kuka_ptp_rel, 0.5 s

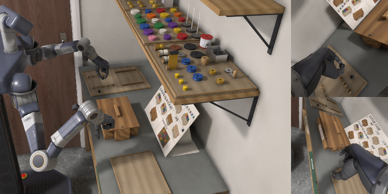R joints 71 55 -49 106 79 -101 -29, 423 -299 973, 0 0 -100, 68 74 0, 42, tips 15 8 124, 15 86 126, 7 43 74, -10 40 66, -21 39 60. L joints 64 70 -71 108 61 -79 22, 498 246 960, -1 1 -100, -97 24 1, 4, tips 15 -34 124, 16 -61 125, 7 -45 63, -10 -42 56, -22 -42 51. Torso joints 536. Base. Camera 269 -1533 2026, 23 80 -56, 97 -24 5

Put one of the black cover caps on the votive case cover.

R: PTP_REL {A1 0.04, A2 -0.04, A3 -0.01, A4 0.06, A5 -0.01, A6 -0.01, A7 -0.01}
R: GRIP(42.1)
L: PTP_REL {A1 -18.21, A2 2.42, A3 -1.01, A4 -4.86, A5 -1.27, A6 1.93, A7 3.16}
L: GRIP(0.0)
L: SET_thumb({thumb_x 1.1, thumb_y 1.0, thumb_z 1.1})
